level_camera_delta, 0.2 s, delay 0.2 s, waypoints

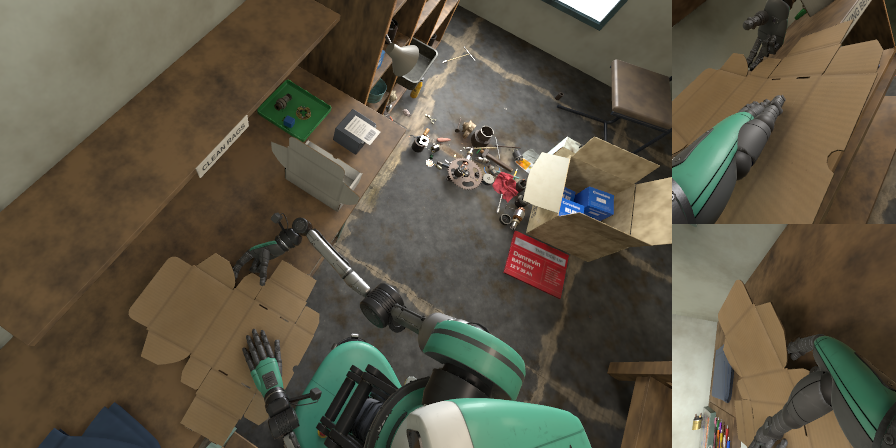R -125 1078 248, -33 4 -94, -78 54 30, 96, tips 15 -12 123, 23 108 123, 6 106 125, -10 40 67, -22 39 60. L -51 1202 15, -12 96 24, 40 27 -88, 32, tips 55 -104 75, 26 -144 97, 5 -157 97, -17 -148 94, -39 -121 88. Base. Camera 1965, 12 92 37, 99 -13 0

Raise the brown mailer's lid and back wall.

R499501501500500500500t500500500i501498501m500499500r499500500l500500500 L501525496496500498487t500500500i501500499m499503504r499503503l500498497 B500500500
